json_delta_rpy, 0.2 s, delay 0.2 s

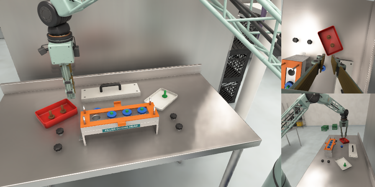R 794 -582 980, 2 -1 -100, -1 -100 1, 30. Base. Camera 674 234 1505, -19 -80 -57, -97 23 1

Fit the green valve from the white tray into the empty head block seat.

{"arm": {"position": {"x": -47.0, "y": -4.4, "z": 3.3}}}
